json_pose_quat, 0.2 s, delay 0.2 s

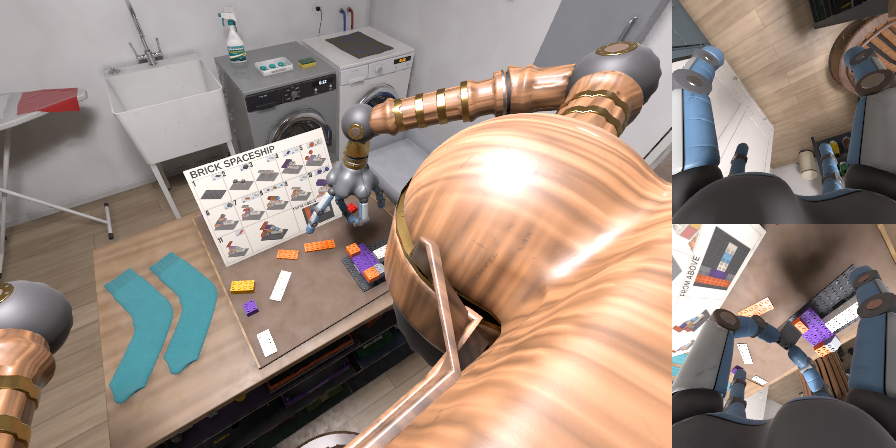R 450 -542 1020, 3 7 -100, -94 35 0, 25, tips 0 -22 163, 115 0 177, 0 22 163, -116 0 177. L 554 476 1067, 0 0 -100, 0 -100 0, 195, tips 0 110 179, 110 0 179, 0 -110 179, -110 0 179. Base. Head -50 48. Camera 87 -63 1665, 43 -50 -75, -76 -65 0
{"right": {"position": [0.450, -0.542, 1.020], "rotation": [0.031, -0.569, 0.821, 0.021], "gripper": 0.025, "thumb": [0.000, -0.022, 0.163], "index": [0.115, 0.000, 0.177], "middle": [0.000, 0.022, 0.163], "ring": [-0.116, 0.000, 0.177]}, "left": {"position": [0.554, 0.476, 1.067], "rotation": [0.000, -1.000, 0.000, 0.001], "gripper": 0.195, "thumb": [0.000, 0.110, 0.179], "index": [0.110, 0.000, 0.179], "middle": [0.000, -0.110, 0.179], "ring": [-0.110, 0.000, 0.179]}, "base": [0.000, 0.000, 0.000], "head": [-0.866, 0.844]}

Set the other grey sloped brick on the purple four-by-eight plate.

{"right": {"position": [0.397, -0.546, 0.959], "rotation": [0.031, -0.572, 0.819, 0.027], "gripper": 0.010, "thumb": [0.000, -0.015, 0.158], "middle": [0.000, 0.009, 0.155]}, "left": {"position": [0.554, 0.475, 1.067], "rotation": [0.000, -1.000, 0.000, 0.000]}}
